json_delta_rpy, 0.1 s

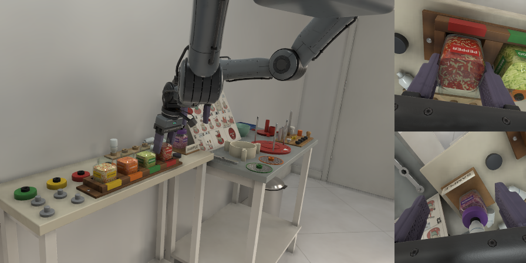R 574 -75 963, 0 0 -100, 0 100 0, 94. L 504 99 890, 19 8 -98, -39 92 0, 56. Base. Camera -434 572 1220, 81 -53 -24, -53 -84 7

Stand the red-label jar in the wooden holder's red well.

{"left": {"position": {"x": 0.1, "y": -0.1, "z": -2.6}, "grip": 0.49}}
